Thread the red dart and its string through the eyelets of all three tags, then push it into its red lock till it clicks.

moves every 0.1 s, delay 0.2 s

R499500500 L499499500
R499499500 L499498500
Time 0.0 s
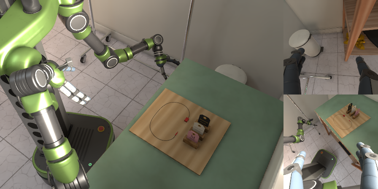C551 R444680406551579534541512410126t500425646i512574647m488574647e443711332 L554822560569567473445526421126t500575645i512426647m488426647e452776543

R499496500e502497501 L499496500e501496500
R499491501e502492501 L500492500e501491500
R499486501e502487501 L500486500e501486500
R498481501e501483501 L500481500e501481500
R498477500e501478501 L499476500e501476500
R498472500e501473501 L499472500e501473500
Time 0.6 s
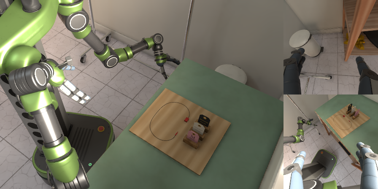C551 R444677406551579534541512410126t500425646i512574647m488574647e443707332 L554819560569567473445526421126t500575645i512426647m488426647e452773543

R499468500e502468500 L499467500e500471500
R499465500e503465500 L499465501e500471500
R499467501e503467500 L500466501e501471500
R499469501e502470501 L500469501e501471500
R499471501e502472501 L500471500e501471500
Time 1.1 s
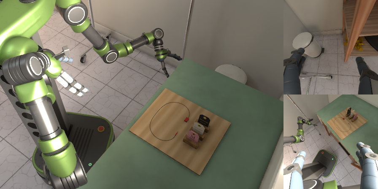C551 R444665406551579534541512410126t500425646i512574647m488574647e443695332 L554808560569567473445526421126t500575645i512426647m488426647e452762543

R499471500e501473501 L499471500e500471500
R499471500e501472501 L499470500e500471500
R499470500e501471501 L499470500e500471500
R499471500e501472501 L499471500e501471500
R499472500e501473501 L499472500e501471500
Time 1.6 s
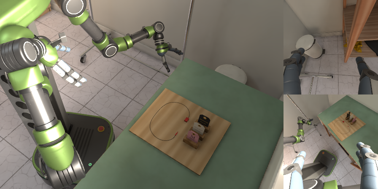C551 R444654406551579534541512410126t500425646i512574647m488574647e443684332 L554796560569567473445526421126t500575645i512426647m488426647e452751543

R499471500e502473501 L499471500e501471500
R498472501e501473501 L500471500e501471500
R498472501e502473501 L500471500e501471500
R498471501e502472501 L500470500e501471500
R499471500e502472501 L499471500e501471500
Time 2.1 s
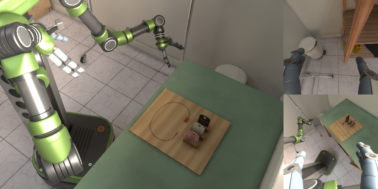C551 R444643406551579534541512410126t500425646i512574647m488574647e443675332 L554786560569567473445526421126t500575645i512426647m488426647e452742543

R499471500e502473501 L499471500e501471500
R499471500e502472501 L499471500e500471500
R499471500e502473501 L499471501e501471500
R498470501e502471501 L499470501e501471500
R498472501e502473501 L499471501e501471500
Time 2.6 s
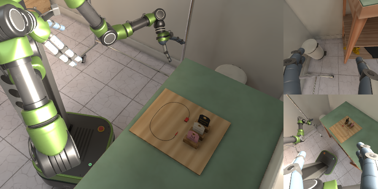C551 R444631406551579534541512410126t500425646i512574647m488574647e443661332 L555774560569567473445526421126t500575645i512426647m488426647e452728543

R498471501e502472501 L499471500e501471500
R499471500e502473501 L499471500e501471500
R499471500e502473501 L499471500e501471500
R499472500e502473501 L499472500e501471500
R498472500e502473501 L499471500e501471500
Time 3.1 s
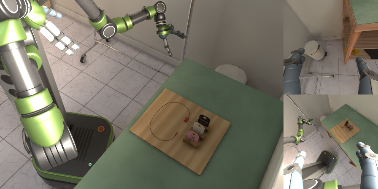C551 R444620406551579534541512410126t500425646i512574647m488574647e443650332 L554762560569567473445526421126t500575645i512426647m488426647e452717543

R498471501e502473501 L499471500e501471500
R498470501e502472501 L499470500e501471500
R499471501e502472501 L499471500e501471500
R499472500e502473502 L500471500e501471500
R499473500e502474502 L500472500e501471500
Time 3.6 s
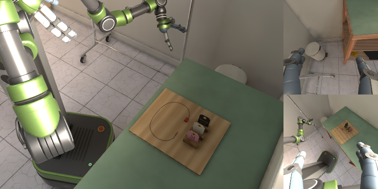C551 R444610406551579534541512410126t500425646i512574647m488574647e443641332 L554752560569567473445526421126t500575645i512426647m488426647e452708543

R499475500e501477502 L500474501e501471501
R498478500e501480502 L499478501e501472501
R498483501e501485502 L499483501e501478500
R498488501 L499488500e501485500
hold
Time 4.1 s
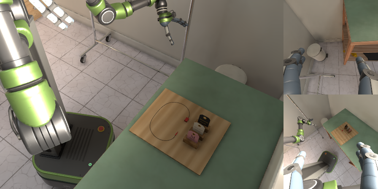C551 R444600406551579534541512410126t500425646i512574647m488574647e443631332 L555742560569567473445526421126t500575645i512426647m488426647e452697543

hold
R499498500
hold
hold
hold
hold
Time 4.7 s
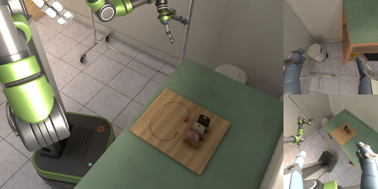C551 R444597406551579534541512410126t500425646i512574647m488574647e443628332 L555739560569567473445526421126t500575645i512426647m488426647e452693543

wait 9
R498499502501499500500
R498499505503497501500
R497498508506495502500
R496497511509493504500
R495495513513491505500
R494493516516489506500
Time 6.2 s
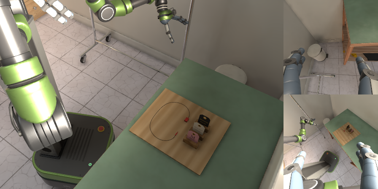C551 R444596408548578540545517412126t500425646i512574647m488574647e445630334 L555739560569567473445526421126t500575645i512426647m488426647e452693543

R493491517519486507500
R491488518521484509500
R491485519524483511500
R490482518527481513500
R491479516529480515500
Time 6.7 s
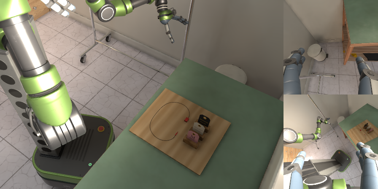C551 R441593415530569566556543429126t500425646i512574647m488574647e451642342 L555739560569567473445526421126t500575645i512426647m488426647e452693543

R492476512532479517500
R495473508533478520500
R499471503535477522500
R504470497536477525500
R512470492537477528500
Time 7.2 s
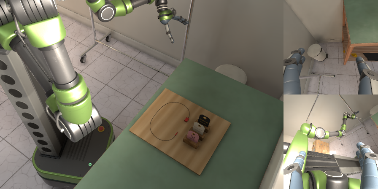C551 R438582421494537593556578473126t500425646i512574647m488574647e456661359 L555739560569567473445526421126t500575645i512426647m488426647e452693543

R521473488537477532500
R532478485537477535500
R543485483536477538500
R554494483535477542500
R564505486533477545500
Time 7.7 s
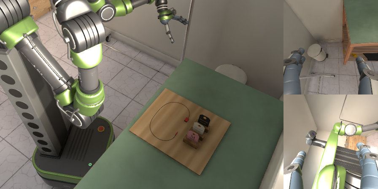C551 R446571416461478589517594531126t500425646i512574647m488574647e450682384 L555739560569567473445526421126t500575645i512426647m488426647e452693543

R574519492530478548500
R580535500527479550500
R583552510524479552500
R583568521520480554500
R580585534516481557500
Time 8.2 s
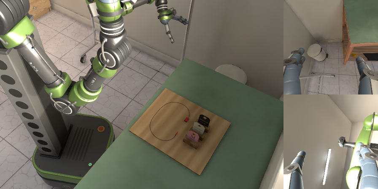C551 R472575412468426560456567559126t500425646i512574647m488574647e433695403 L555739560569567473445526421126t500575645i512426647m488426647e452693543

R576604548510483560500
R570624563501488563500
R561638572489494564500
R548640573475501560500
R536634565463506553500
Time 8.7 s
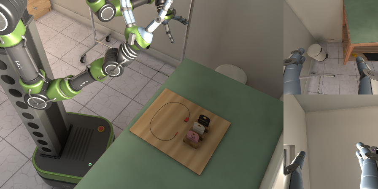C551 R505612428524413543414501551126t500425646i512574647m488574647e403702413 L555739560569567473445526421126t500575645i512426647m488426647e452693543

R525624551454508545500
R517613534450509538500
R510602516448508533500
R504592501449507530500
R498582489451506529500
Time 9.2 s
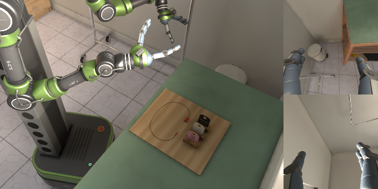C551 R520668451573483567431478569126t500425646i512574647m488574647e387701411 L555739560569567473445526421126t500575645i512426647m488426647e452693543

R492572480455506527500
R487562474458505525500
R483553471462504524500
R480545470467504523500
R478537472471503521500
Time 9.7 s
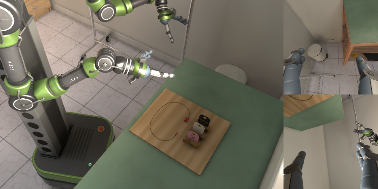C551 R518696445572543554441499581126t500425646i512574647m488574647e388701411 L555739560569567473445526421126t500575645i512426647m488426647e452693543

R478530473475503519500
R479523476479502516500
R481518479483502514500
R484513483487501511500
R487509487490501509500
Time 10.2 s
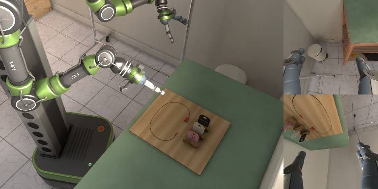C551 R510711433556578527442514580126t500425646i512574647m488574647e390701410 L555739560569567473445526421126t500575645i512426647m488426647e452693543

R491506491493501506500
hold
hold
hold
hold
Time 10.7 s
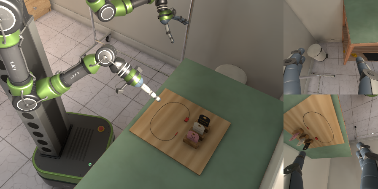C551 R506714430550585518442517580126t500425646i512574647m488574647e390701411 L555739560569567473445526421126t500575645i512426647m488426647e452693543

hold
hold
R498499499
hold
hold
R498499499
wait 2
R498511499t500507500i500494500m500494500 L497498481502494508500t500493500i500507500m500507500
R498524499t500512500i500488500m500488500 L496497462504487515500t500488500i500512500m500512500
R498534498t500511500 L493495441506479522500t500488500i500512500m500512500
R498536498t500511499i500490499m500490499 L490492428506473525500t500489500i500511500m500511500
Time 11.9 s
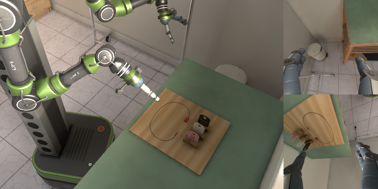C551 R506717430550585518442517580120t500431646i512568647m488568647e389701410 L554739556566572478447523419120t500569646i512432647m488432647e451694540

R498527498t500511500i500489500m500489500 L487490422506470525500t500489500i500511500m500511500
Rt500511500i500489500m500489500 L486490420505468523500t500489500i500511500m500511500
Rt500512500i500488500m500488500 L485489421504468520500t500489500i500511500m500511500
Rt500511500i500489500m500489500 L483489421502467517500t500489499i500511498m500511498
Rt500511500i500488500m500488500 L482488422500467515500t500489495i500511494m500511494
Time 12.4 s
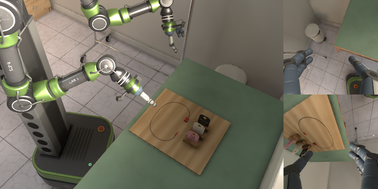C551 R506726429550585518442517580086t500448646i512551647m488551647e386701409 L550737527542590506475518405086t500552646i512449647m488449647e446698527

Rt500512500i500488500m500488500 L481488422498468513500t500489490i500512489m500512489
Rt500512500i500488500m500488500 L480488423496468511500t500487485i500513486m500513486
Rt500512500i500488500m500488500 L479488423494469509500t500489488i500511489m500511489
Rt500512500i500488500m500488500 L478488424492470508500t500489493i500511494m500511494
Rt500512500i500488500m500488500 L478487425490471508500t500490497i500510498m500510498
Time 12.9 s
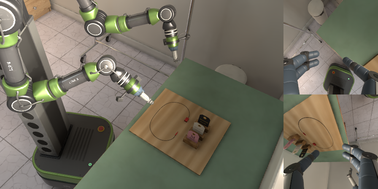C551 R506727429550585518442517580055t500463646i512536647m488536647e386701409 L543733500521596519511516402052t500536634i512467635m488467635e446698519

Rt500513500i500488500m500488500 L477487426488471508500t500490499i500512499m500512499
Rt500512500i500488500m500488500 L477487427487472507500t500492499i500505499m500505499
Rt500507498i500494499m500494499 L478488432486475506500t500494497i500504498m500504498
Rt500503500i500497500m500497500 L480489441486479505500t500497500i500503500m500503500
Rt500507498i500495499m500495499 L485492460490486504500t500496501i500504501m500504501
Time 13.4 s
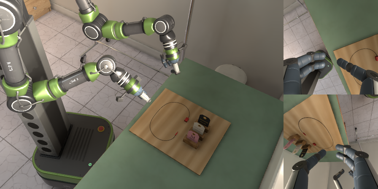C551 R506727429550585518442517580019t500482646i512518647m488518647e386701409 L533728468504600509550506414024t500521629i512480630m488480630e446697511

Rt500514494i500489496m500489496 L491495479494492502500i500504501m500504501
Rt500502499i500497499m500497499 L496498492t500496498i500503499m500503499
Rt500496502i500501501m500501501 Lt500489494i500508496m500508496
Lt500499500i500501500m500501500
hold
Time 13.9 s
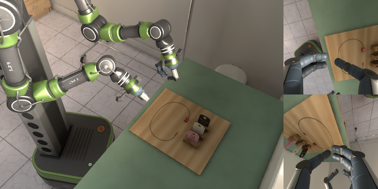C551 R505727429550585518442517580007t500488643i512512645m488512645e386701409 L530726458500600500561500420012t500515628i512485629m488485629e446697509

hold
hold
R499499501 L498499501
hold
hold
hold
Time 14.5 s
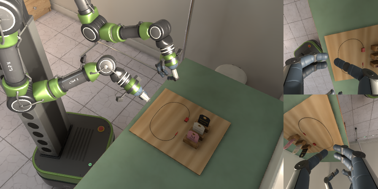C551 R505727429550585518442517580013t500484646i512515647m488515647e386701409 L530726458500600500561500420013t500516629i512485630m488485630e445697509

hold
B501501496
B506504485
R500500501 B512509470
B518514454
B523517442
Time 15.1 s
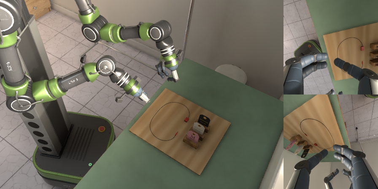C551 R506726425551585516445517582013t500484646i512515647m488515647e386701411 L531726453501600500557500418013t500516629i512485630m488485630e450697508

B527519433
B529520429
B529520428
B527519432
B524517439
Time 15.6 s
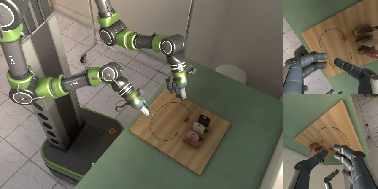C551 R508727406553585504466517593013t500484646i512515647m488515647e388701420 L539726427500600500536500407013t500516629i512485630m488485630e472697499

R497499500500500500500 B519514450
B514510464
B507505480
hold
hold
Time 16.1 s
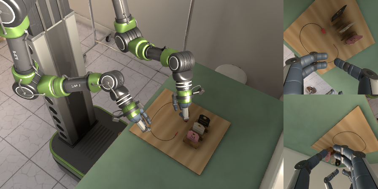C551 R506727392553585495482517597013t500484646i512515647m488515647e389701426 L540726408500600500520500402013t500516629i512485630m488485630e486697490

hold
hold
hold
R507505502501501501500 L502518498500502500500
R514511503503502503500 L503536496500504500500
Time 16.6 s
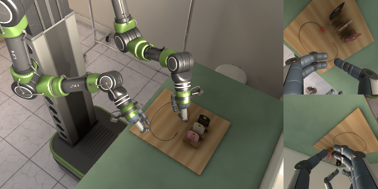C551 R505727392553585495482517597013t500484646i512515647m488515647e389701426 L539726407500600500520500402013t500516629i512485630m488485630e486697490

R525520506506504506500 L503553495500506500500
R536528507509505508500 L504559494500506500500
R544534509510507510500 L504558494
R547535509510507510500 L504551495
R540530508508506509500 L503535497
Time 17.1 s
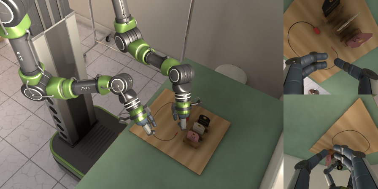C551 R515735394546589500486507599013t500484646i512515647m488515647e403702423 L541744405500600501514501401013t500516629i512485630m488485630e486697490

R530522506506505507500
R517513504 L499506501499500500500
R508506502502502502500 L498501501
hold
hold
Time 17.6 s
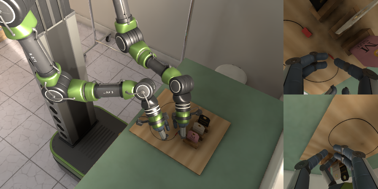C551 R527744396538592504492499600013t500484646i512515647m488515647e418701422 L542753404500600500513500401013t500516629i512485630m488485630e486697490

hold
hold
hold
R499499501
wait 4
L499499500
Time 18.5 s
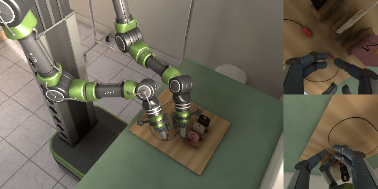C551 R527744396538592505493498600013t500484646i512515647m488515647e419700421 L542753404500600500513500401013t500516629i512485630m488485630e486697490

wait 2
L500508500500504500500
L501515499500506499500
L501518500500506499500
L500515500
L500510500500502500500
L499506500
hold
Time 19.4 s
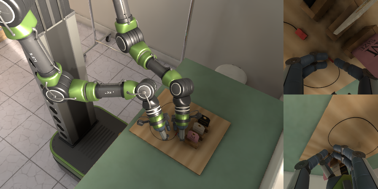C551 R527744396538593505493498600013t500484646i512515647m488515647e419700421 L542758404500600500508500400013t500516629i512485630m488485630e487697489

hold
hold
Lt500496500i500504500m500504500
Lt500495500i500505500m500505500
Lt500495500
Lt500495500i500505500m500505500
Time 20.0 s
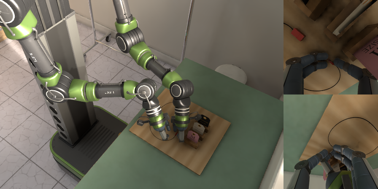C551 R527744396538592505493498600013t500484646i512515647m488515647e419700421 L542760404500600500507500400008t500513629i512488631m488488631e487696489

Lt500495500i500505500m500505500
Lt500495500i500505500m500505500
Lt500499500i500501500m500501500
Lt500497499i500502499m500502499
Lt500497498i500502499
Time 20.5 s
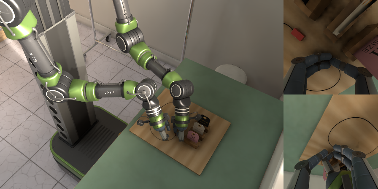C551 R527744396538592505493498600013t500484646i512515647m488515647e419700421 L542760404500600500507500400000t500507629i512494631m488494631e487696489

Lm500503499
Li500502499
hold
Lm500503498
hold
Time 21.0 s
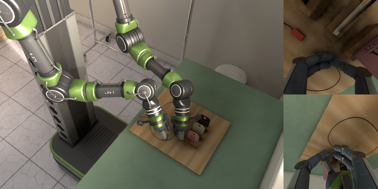C551 R527744396538592505493498600013t500484646i512515647m488515647e419700421 L542760404500600500507500400000t500506629i512495630m488493631e487696489

hold
L499496501
L499493501
L499488501
L499485501
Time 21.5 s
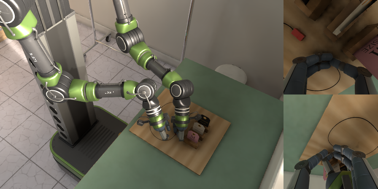C551 R527744396538592505493498600013t500484646i512515647m488515647e419700421 L542759404500600500507500400000t500506629i512495630m488493631e487696489

L500481501
L500479500
L499477500
L499477500
L499482500
